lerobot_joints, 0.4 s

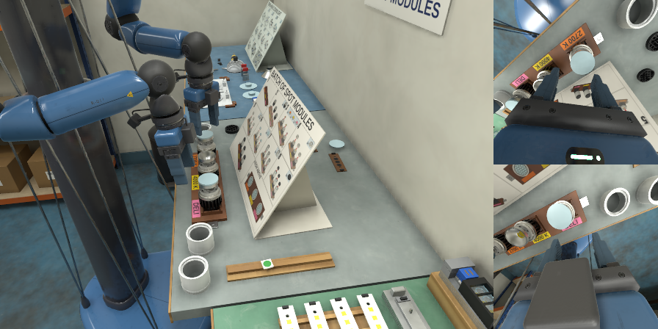R joints -44 -22 121 -3 -93 29, 261 -52 141, 11 3 -99, 26 -97 0, 61. L joints -19 -36 129 0 -92 2, 206 173 138, 0 0 -100, 29 96 0, 61. Torso joints 835. Base. Camera 652 -630 605, -31 77 -56, 94 35 -4
{"right_j1.pos": -44.5, "right_j2.pos": -21.5, "right_j3.pos": 120.6, "right_j4.pos": -3.2, "right_j5.pos": -93.2, "right_j6.pos": 29.1, "right_grip.pos": 65, "left_j1.pos": -19.3, "left_j2.pos": -36.1, "left_j3.pos": 128.6, "left_j4.pos": 0.0, "left_j5.pos": -92.5, "left_j6.pos": 2.5, "left_grip.pos": 65, "t1.pos": 835.1, "forward.pos": 0.0, "left.pos": 0.0, "turn_left.pos": 0.0}

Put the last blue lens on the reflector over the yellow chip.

{"right_j1.pos": -45.0, "right_j2.pos": -21.5, "right_j3.pos": 120.7, "right_j4.pos": -3.4, "right_j5.pos": -93.3, "right_j6.pos": 29.5, "right_grip.pos": 65, "left_j1.pos": -19.0, "left_j2.pos": -36.4, "left_j3.pos": 128.7, "left_j4.pos": 0.1, "left_j5.pos": -92.2, "left_j6.pos": 2.2, "left_grip.pos": 65, "t1.pos": 835.1, "forward.pos": 1.0, "left.pos": 0.0, "turn_left.pos": -0.2}
